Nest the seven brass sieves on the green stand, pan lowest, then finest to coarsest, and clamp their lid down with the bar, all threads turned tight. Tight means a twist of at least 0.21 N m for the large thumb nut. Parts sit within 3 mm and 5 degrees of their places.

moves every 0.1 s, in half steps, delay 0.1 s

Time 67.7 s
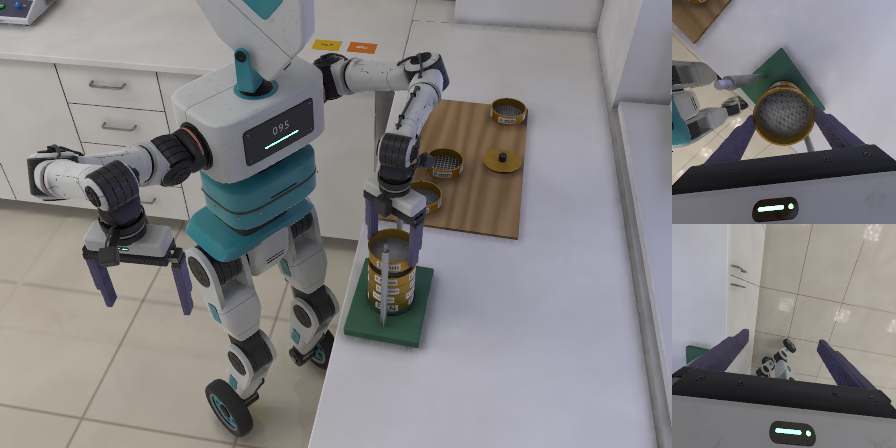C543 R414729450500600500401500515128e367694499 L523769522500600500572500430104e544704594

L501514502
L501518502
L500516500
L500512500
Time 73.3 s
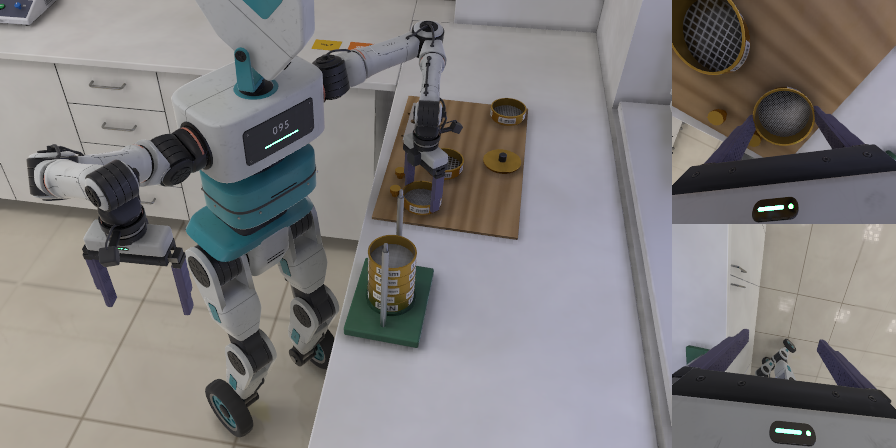C543 R414729450500600500401500515128e367694499 L548807609500600500552500414104e553730683

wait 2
L500480500
L499454498
L495424485500498500500
L491404465500496500500
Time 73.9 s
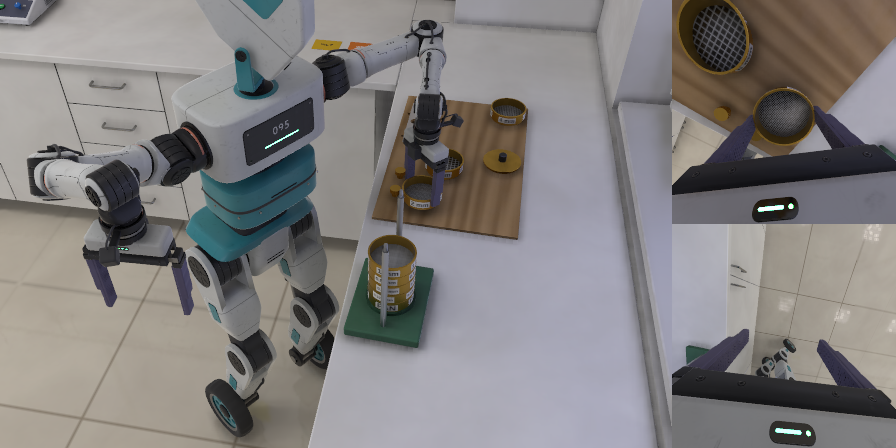C543 R414728450500600500401500515128e367694499 L548797608500600500552500415104e554729683

L484406440500494500500e532450432
L478414421500490500500e534436413
L481406429500486500500e524436418
L484394446500484500500e511442437
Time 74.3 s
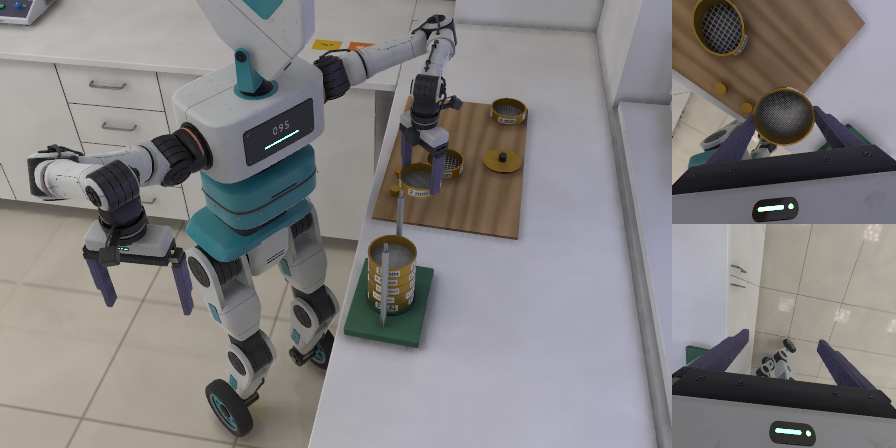C543 R414729450500600500401500515128e367694499 L544776593500600501559501419104e560716666

L487386462498484501500e500446449
L489382468498486501500e494444456
L490384463500486500500e488438451
L487390454500486500500e484436440
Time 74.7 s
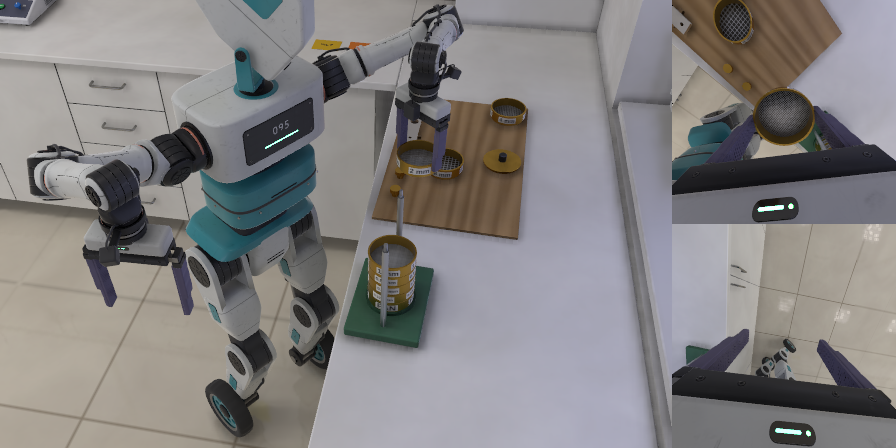C543 R414728450500600500401500515128e367694499 L541750585500600500568500426104e559703655

L482408432500490500500e481438424
L475430411499494498500
L471460394499496498500
L468482384
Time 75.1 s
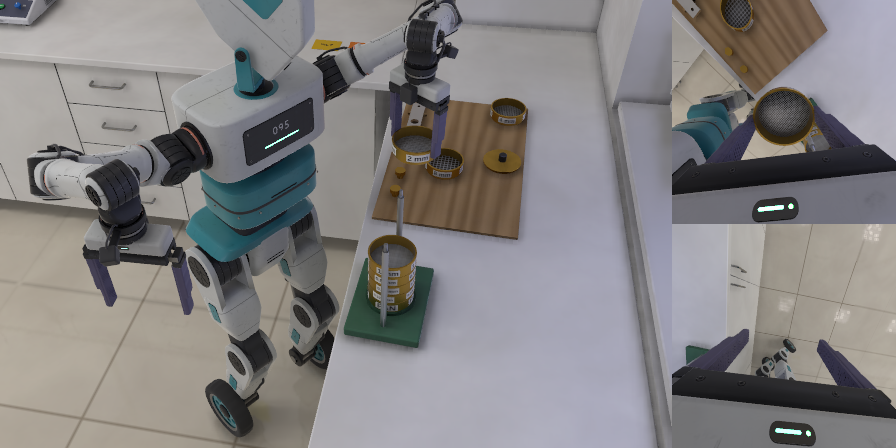C543 R414728450500600500401500515128e367694499 L536734566500600501572501431104e554691634

L467496382e465478394
L467500382e455484395
L467502380e448494393
L469506382e442502395
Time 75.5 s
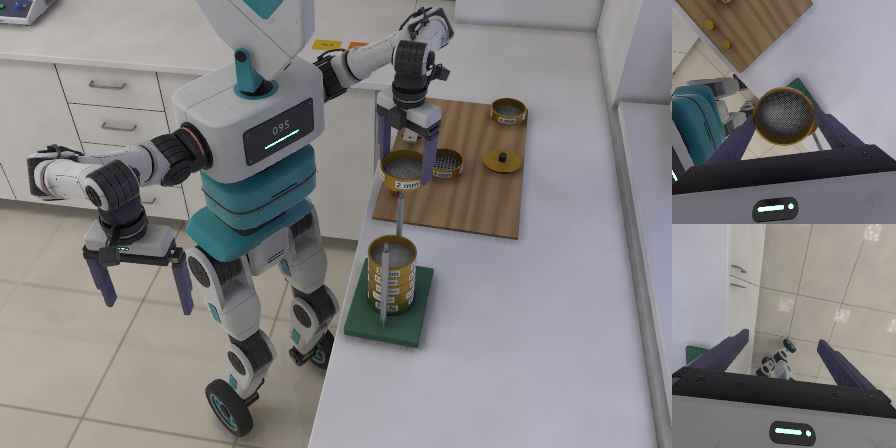C543 R414729450500600500401500515128e367694499 L528733540500600501572501431104e544688609

L474518395e447512410
L479536416e460520429
L491560453e491526465
L499578484e520530496
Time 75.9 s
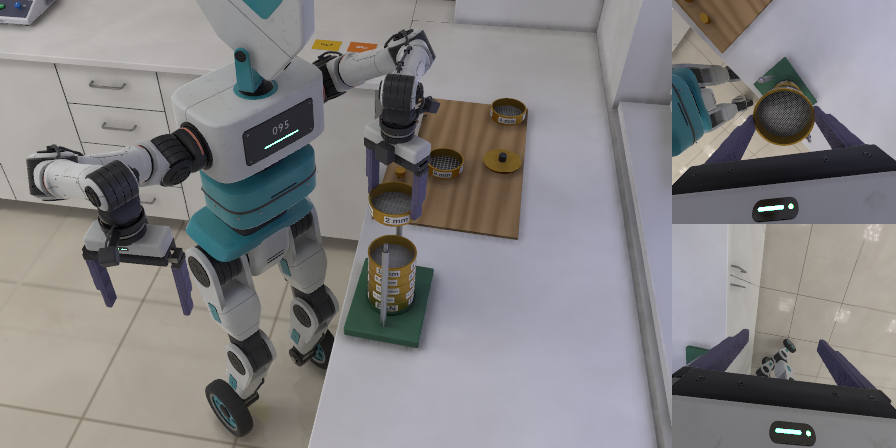C543 R413729450500600500401500515128e367694499 L522741522500600501572501431104e535692594

L504586499e532532508
L503584501e529532505
L501568502e520526504
L501548502e513518502
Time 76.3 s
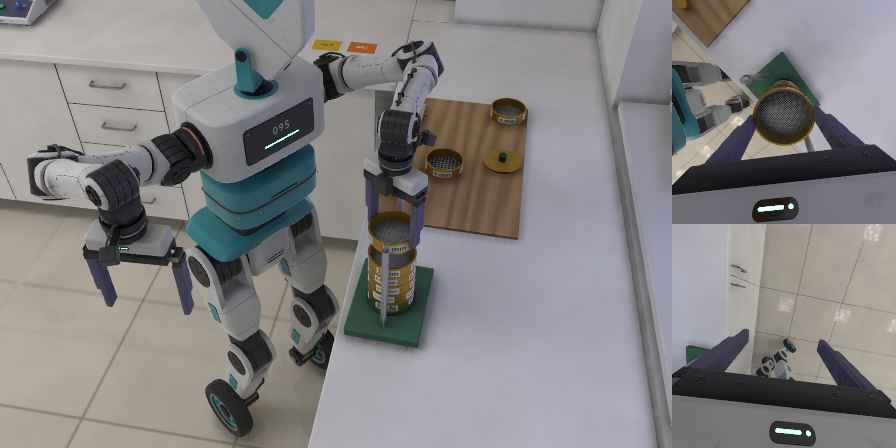C543 R414729450500600500401500515128e367694499 L523759522500600500572500431104e541698595

L501524502
L500506500
L500500500
hold
L500500500
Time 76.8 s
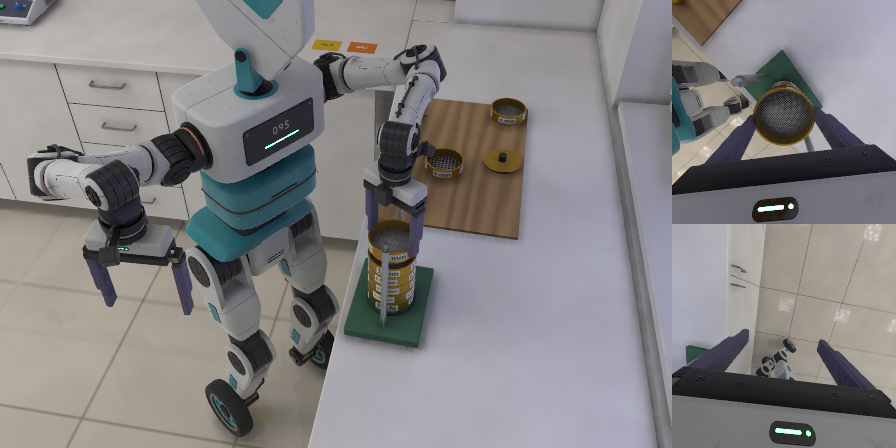C543 R414729450500600500401500515128e367694499 L523762522500600500572500431104e542700595

L500508500
L500514500
L501516502
L500514500
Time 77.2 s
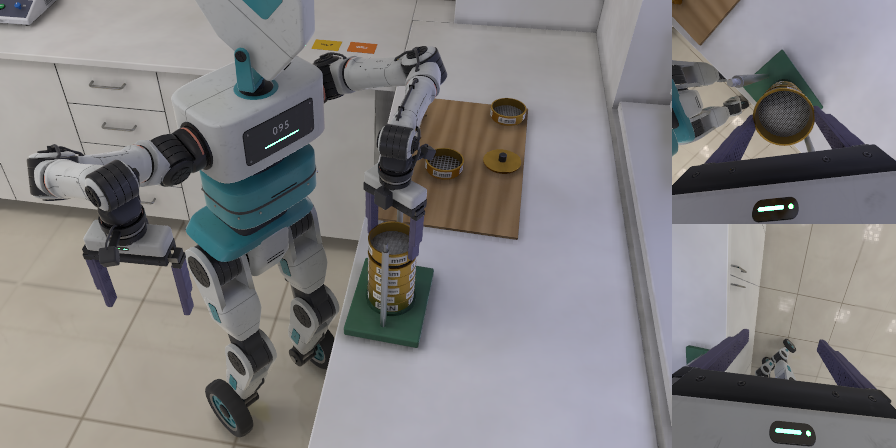C543 R414729450500600500401500515128e367694499 L523765522500600500572500431104e543701595

L500512500
L500512500
hold
hold
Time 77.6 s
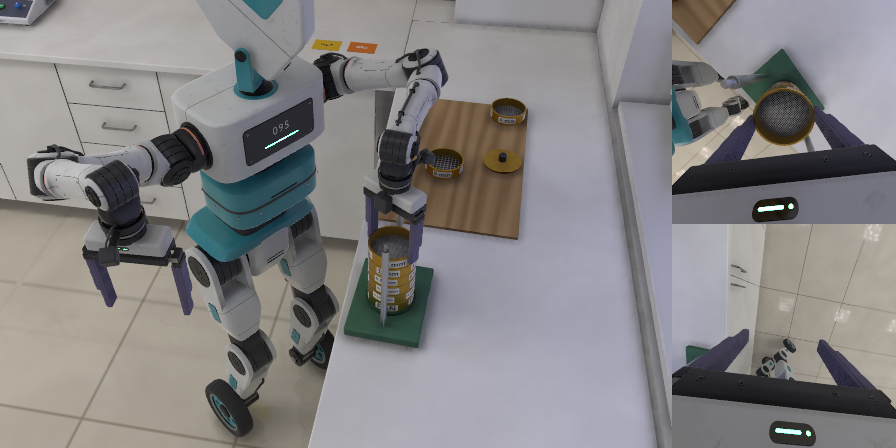C543 R414729450500600500401500515128e367694499 L523767522500600500572500431104e543702594

hold
L500502500500500500515
hold
hold
hold
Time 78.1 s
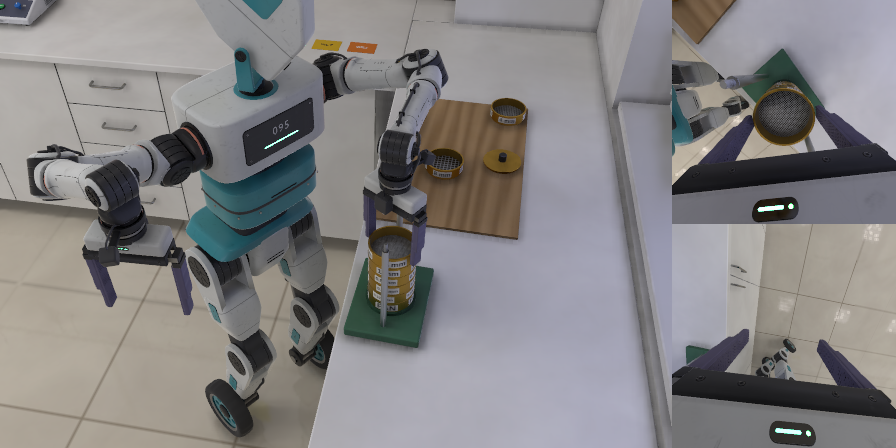C543 R414729450500600500401500515128e367694499 L523767522500600500572500431119e543702594

hold
hold
L500478500
L500454500
L500420500e479464501
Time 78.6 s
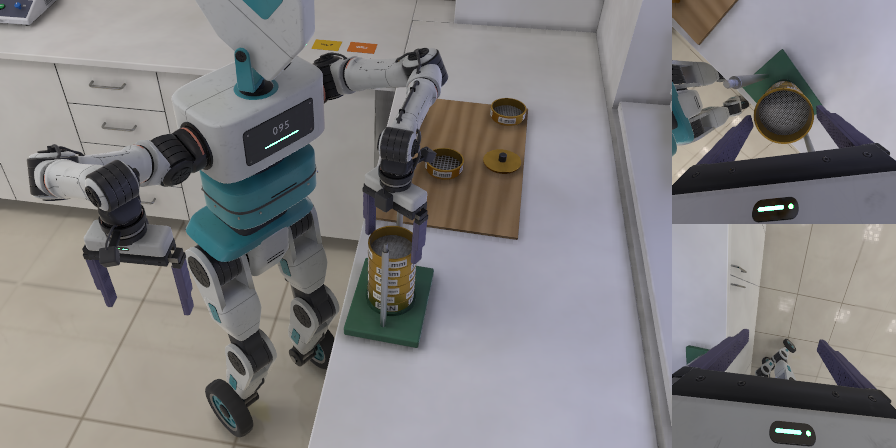C543 R414729450500600500401500515128e367694499 L523762522500600500572500431119e542700595

L501394504e472454503
L511394522e482456516
L523412543
L542448575
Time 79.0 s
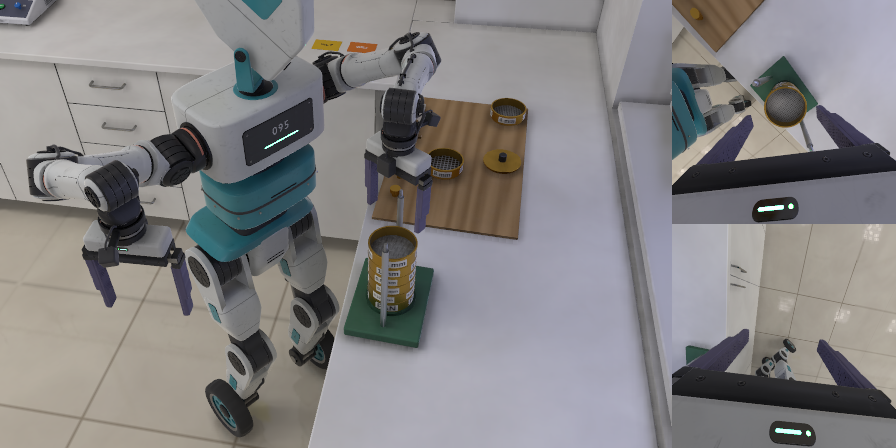C543 R413729450500600500401500515128e367694499 L527739529500600500572500431119e539691599

L554486600e557494595
L559510609e561504606
L557522608e556518606
L552544601e549530602
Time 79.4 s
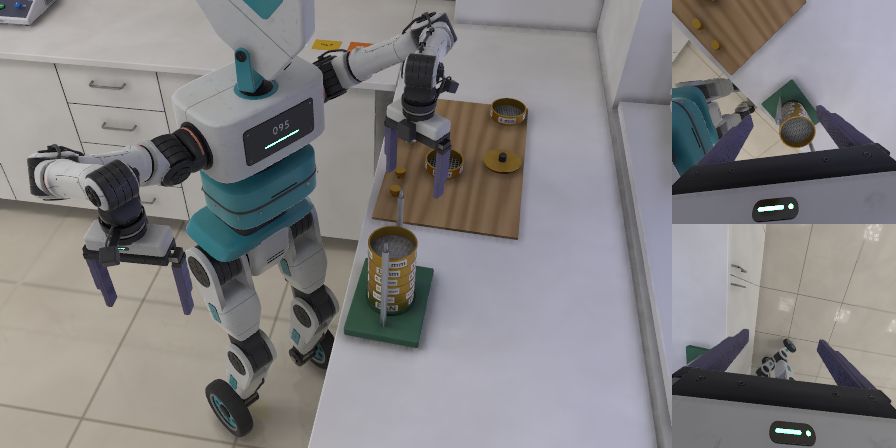C543 R414728450500600500401500515128e367694499 L538740550500600499572499431119e552692621

L547566592
L541586579503498501500
L537598566
L533602563502498499500e521552569
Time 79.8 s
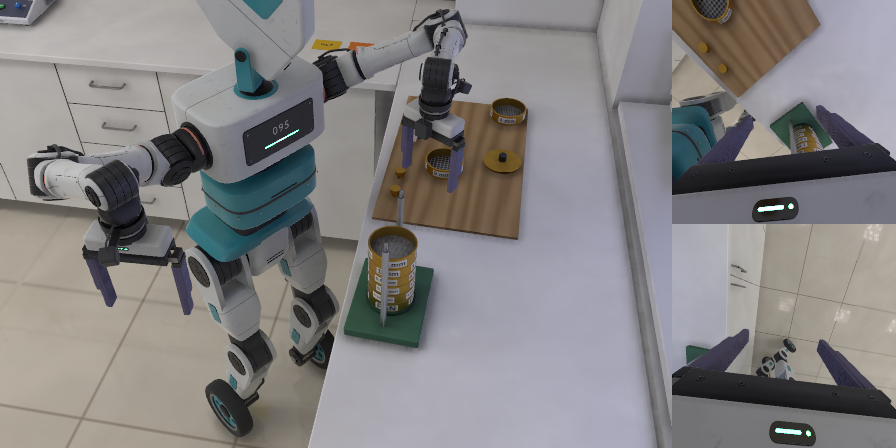C543 R414728450500600500401500515128e367694499 L547758567500600500573500431119e561703641

L535598566502498499500e513550571
L540586575500498500500e506552582
L545574586500498500500e497552592
L550558595502498499500e486550597
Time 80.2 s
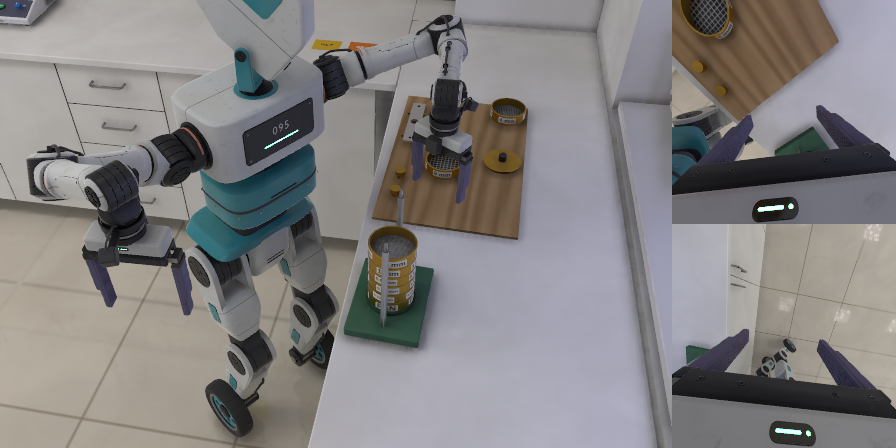C543 R414729450500600500401500515128e367694499 L558779587500600500574500433119e562715659

L552544601502496499503e476550599
L554530606e466548595
L557518610e458542590
L559512609500498500500
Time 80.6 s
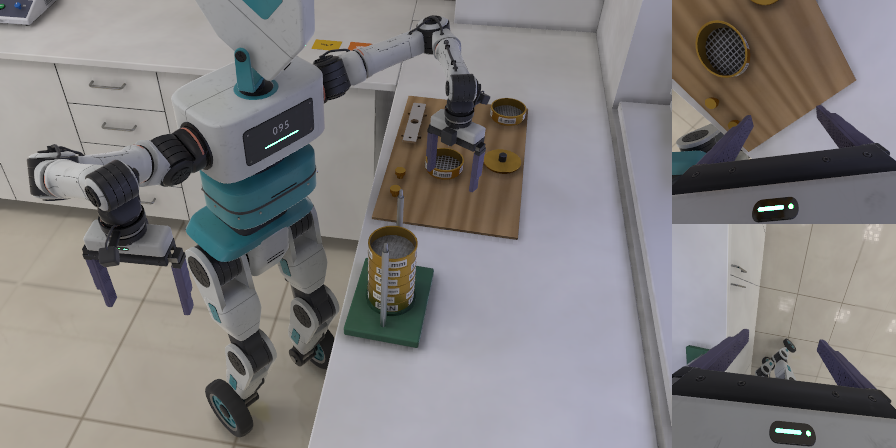C543 R414728450500600500401500515128e367694499 L569785608500600500575500434122e554726681

L559508609
L557508610502498499500
L557508610504498499500
L559508609504498499500
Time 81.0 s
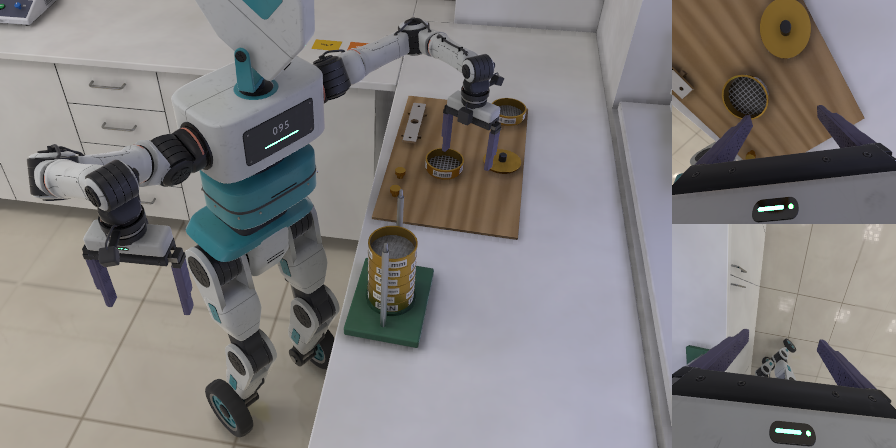C543 R414728450500600500401500515128e367694499 L581788632500600499576500435122e544735695

L561506608502498499500
L562506610502498499500
L562506610e478520516
L559506609501498497500
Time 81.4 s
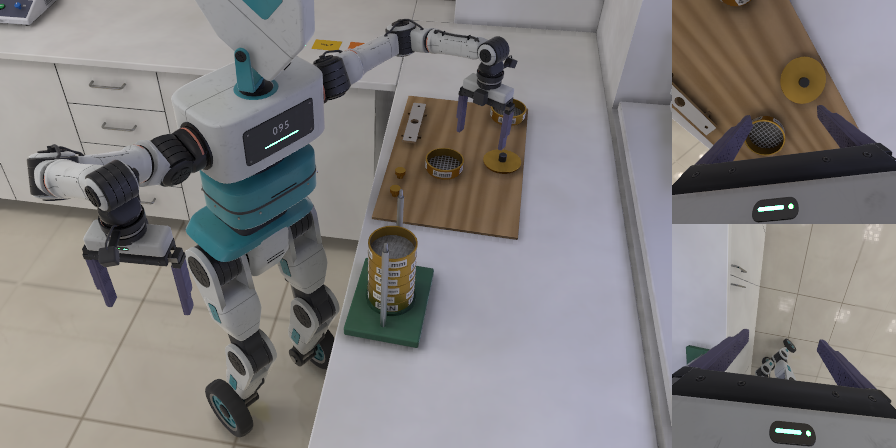C543 R414728450500600500401500515128e367694499 L596790659499600499577500436122e537739701

L559508609501496497500
L562506610
L561506608502498499500
L563506608
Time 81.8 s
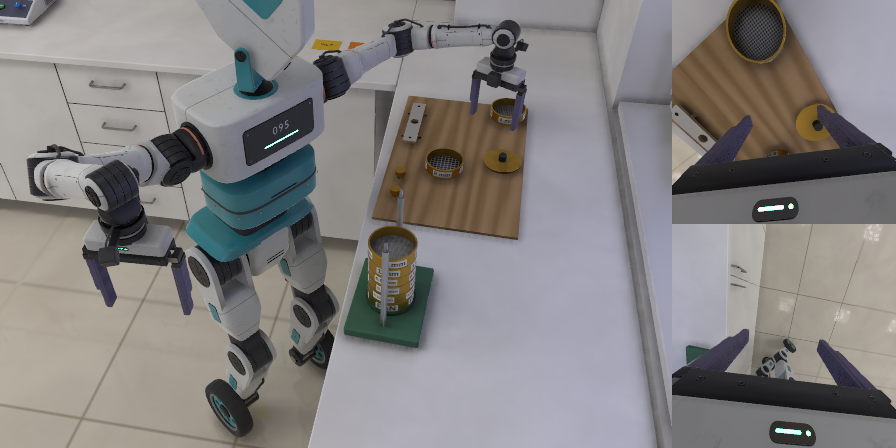C543 R414729450500600500401500515128e367694499 L609792684499600499578501437122e537739701

L562506606503498497503
L553506590
L545508573501498497500
L540512565
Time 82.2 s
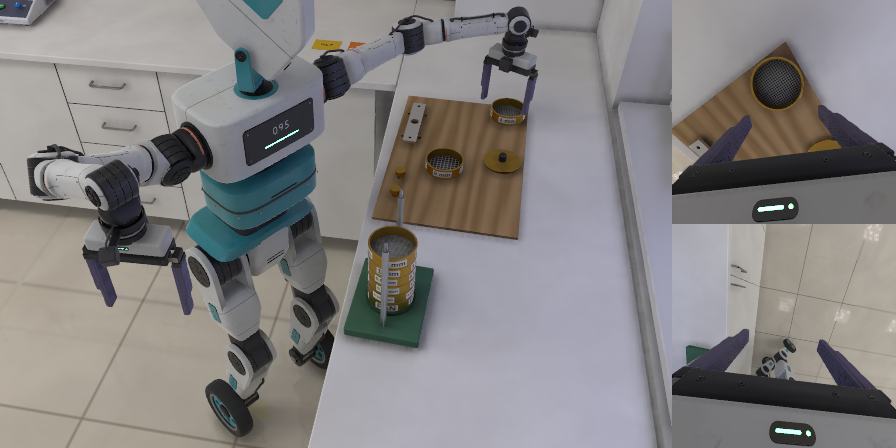C543 R414728450500600500401500515128e367694499 L618794702499600499579500438125e544734694

L532520546
L521526527
L514518510
hold
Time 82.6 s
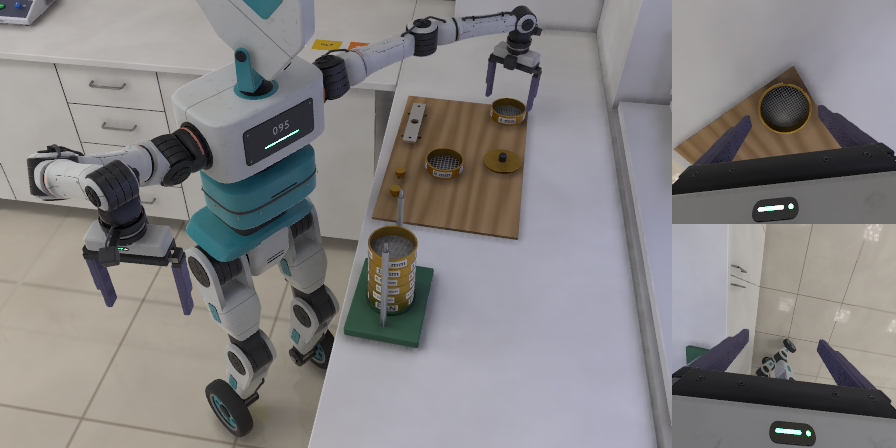C543 R414729450500600500401500515128e367694499 L622798709499600499579500438125e551731687

hold
hold
hold
hold
L502516499502496499500
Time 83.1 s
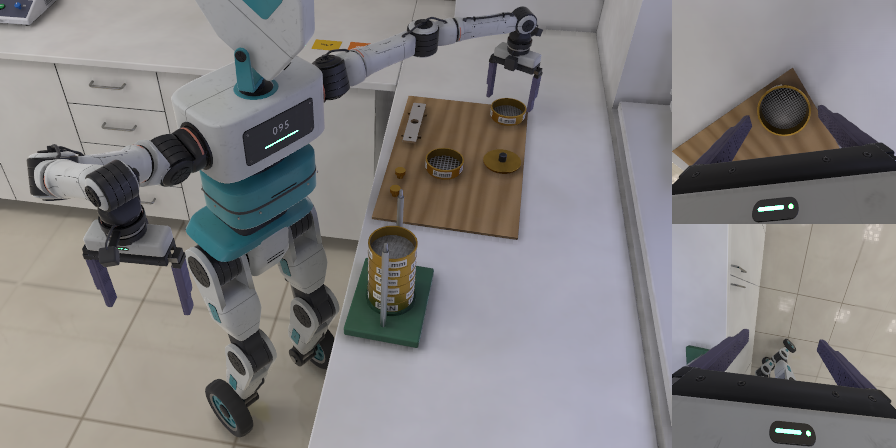C543 R414729450500600500401500515128e367694499 L623798709500600500579500438125e551731687

L501532502502494499500
L501536502500494500500
L500532500500494500500
L500520500500496500500
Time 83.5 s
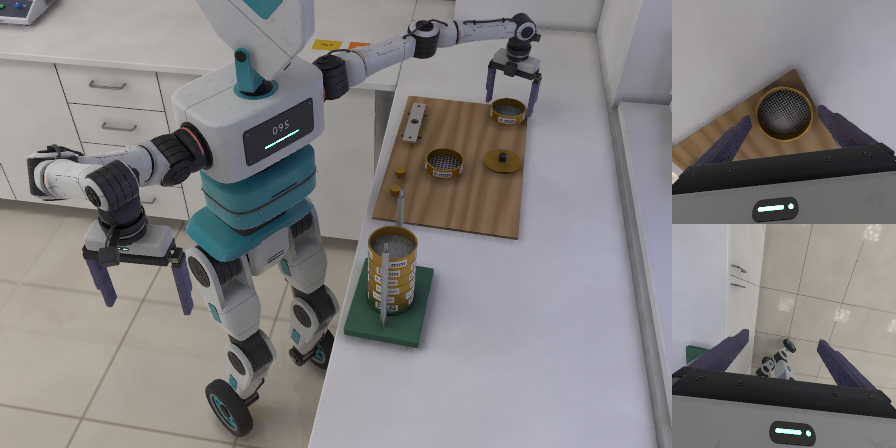C543 R414728450500600500401500515128e367694499 L623805709500600501581500442125e551732687

hold
hold
L500500500500500500469
L500500500
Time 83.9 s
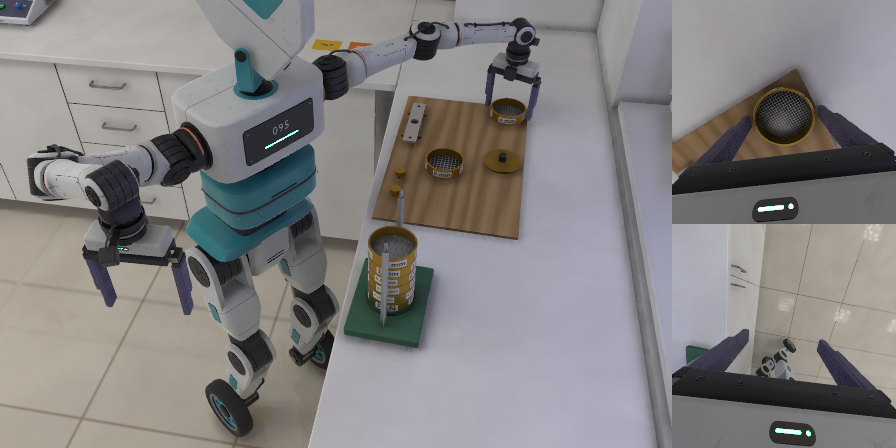C543 R414729450500600500401500515128e367694499 L623806709500600500582500443125e551733686

hold
hold
hold
hold
hold
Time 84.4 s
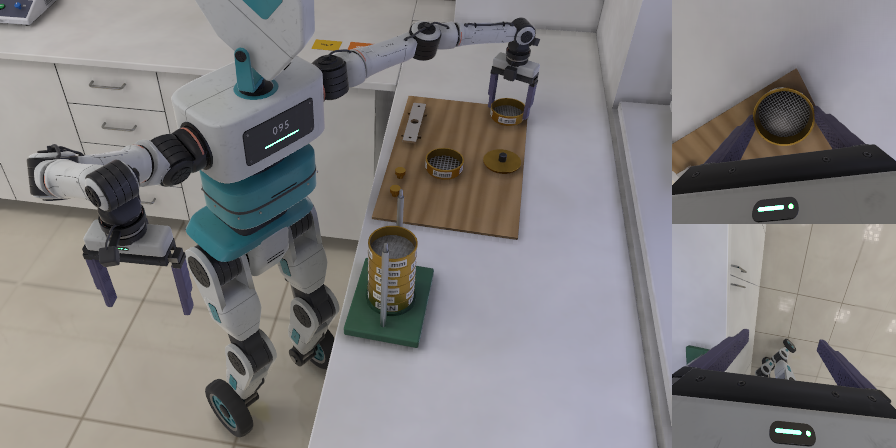C543 R414728450500600500401500515128e367694499 L623806709500600501582500443104e551733686

hold
L500480500
L498456494
L487432475498500501500
L477418455
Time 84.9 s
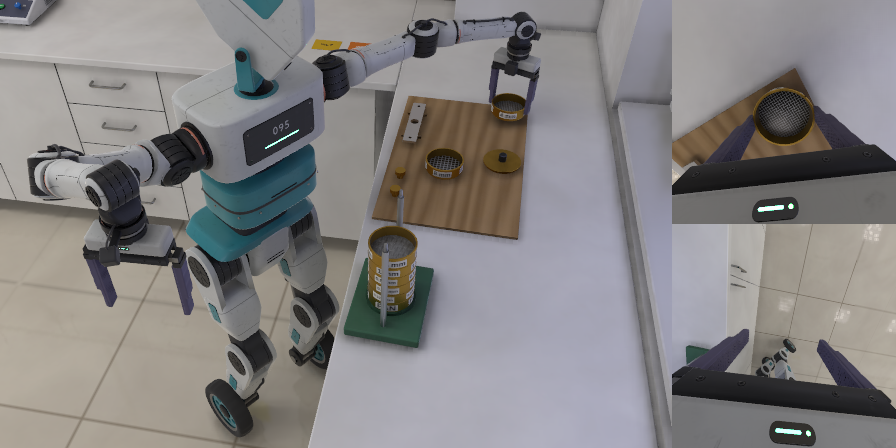C543 R414728450500600500401500515128e367694499 L622798706500600500582500443104e549732690

L465440440500502500500
L456474424
L450492411
L441494399499502503500
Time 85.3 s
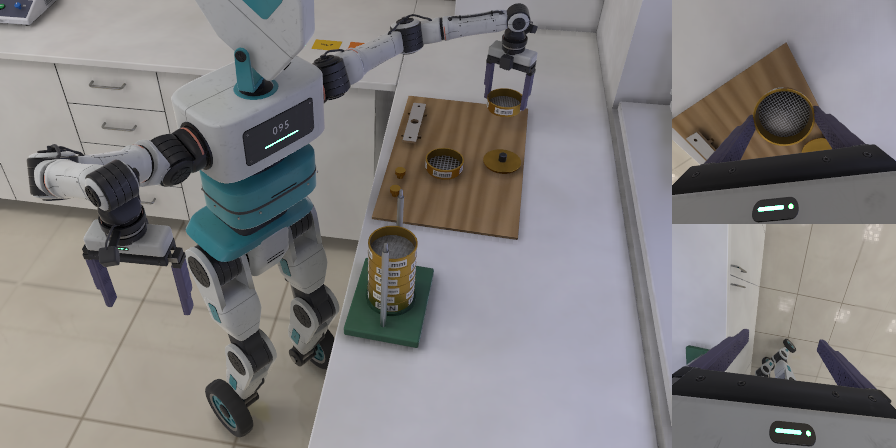C543 R414728450500600500401500515128e367694499 L612789688501600501581500442104e539736699

L436494389499504503500
L435494387497504503500
L437496386497504503500e496510501
L437496386
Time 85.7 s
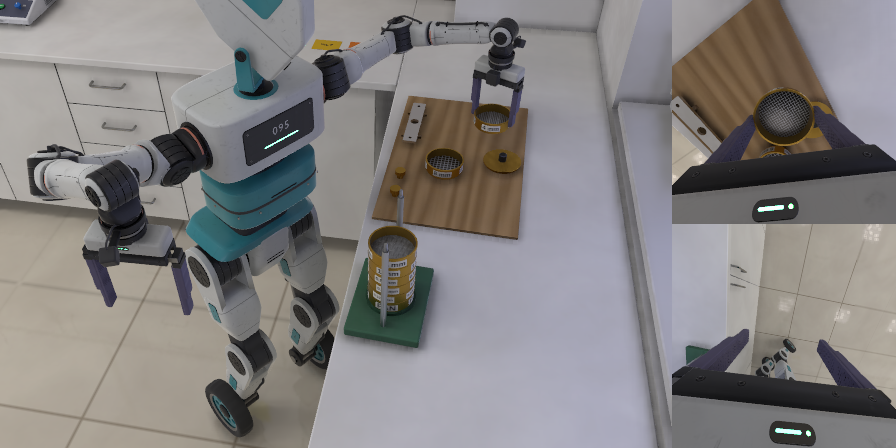C543 R414728450500600500401500515128e367694499 L600787667501600501580500440104e535738702

L437496386497502503500
L435496387497504503500
L435494387
L435496387499504504500
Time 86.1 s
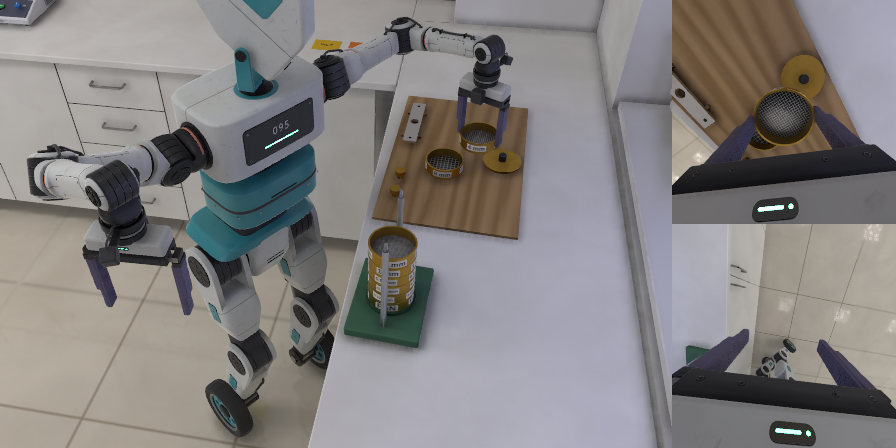C543 R414728450500600500401500515128e367694499 L586786642502600501579499439104e540736699

L435496387
L435496387499502503500
L433496387499504503500
L433496387
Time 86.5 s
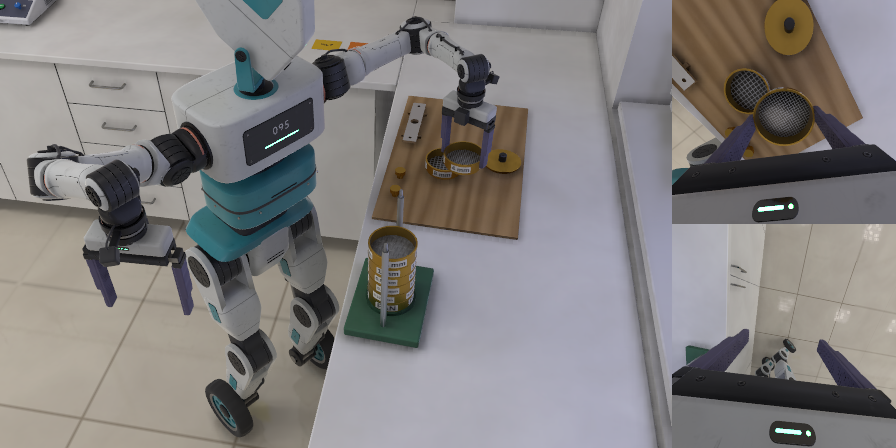C543 R414728450500600500401500515128e367694499 L573785618501600501578500437104e550730688

L433496387499504503500e551464418
L433494387e546458411
L429490395499502503500
L422486404499502503500
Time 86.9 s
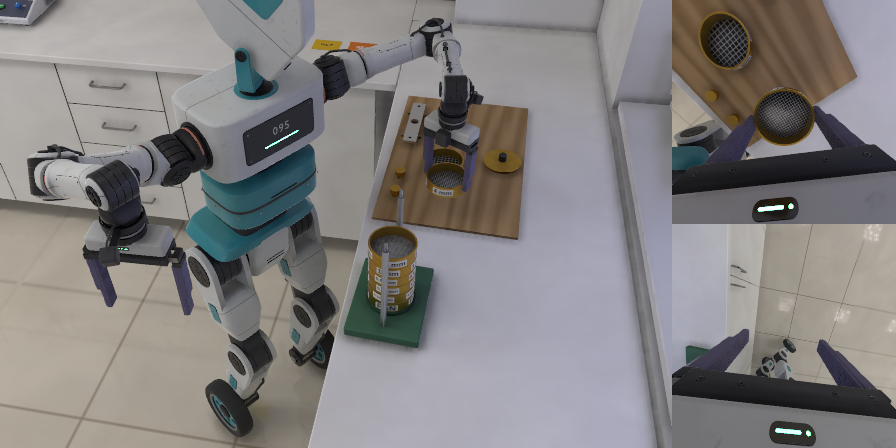C543 R414729450500600500401500515128e367694499 L556782591501600501576499435104e560722668

L415470416499502503500e520458409
L413446434499504503500e507444420
L412426445e499442427
L414420451499502503500e491442427
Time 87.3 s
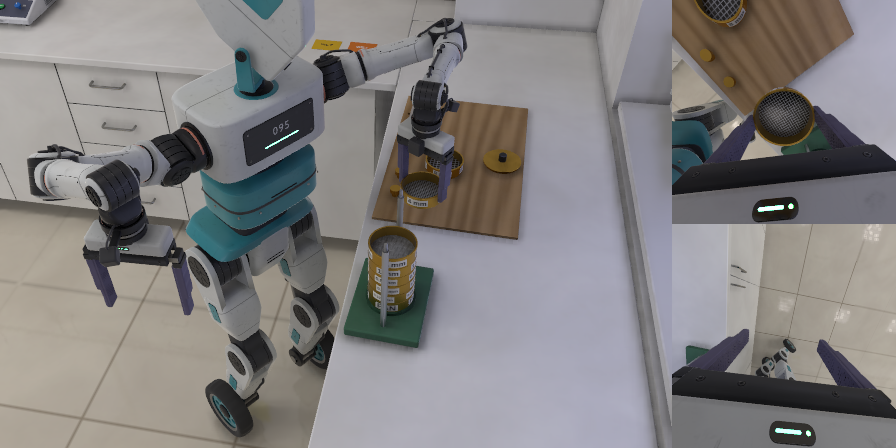C543 R414728450500600500401500515128e367694499 L540772578502600500575499434104e563711649

L417418452501504504500e484440425
L418416451
L418416449499502503500
L418418451498502501500
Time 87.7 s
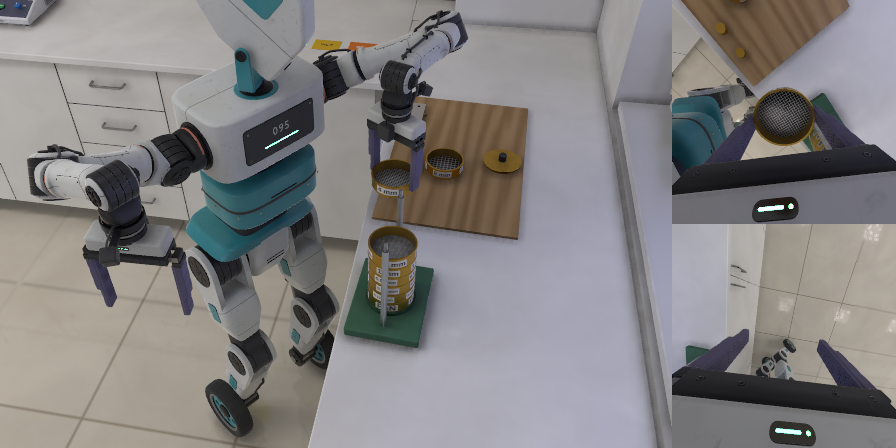C543 R414729450500600500401500515128e367694499 L519751566500600500574500432104e557697632

L427420444500504500500e452442425
L443422428e444448421
L470436409498502501500e446466421
L505458395e455488420
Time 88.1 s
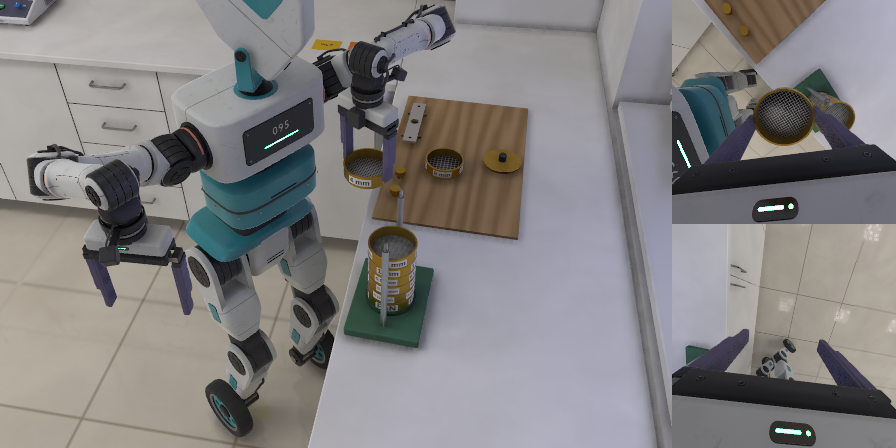C543 R413729450500600500401500515128e367694499 L509735549500600501572500431104e546687614

L537478389e460504423
L558492388498500501500e460514425
L560512402e467522433
L549536427e481528449
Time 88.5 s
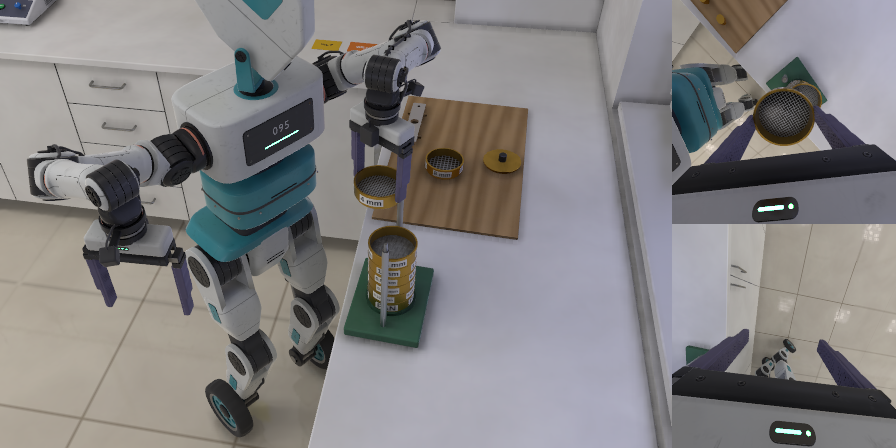C543 R414729450500600500401500515128e367694499 L520735526499600501572502431104e537689597

L535560453e501532472
L518576479e521532493
L507578496e527528504
L503564501
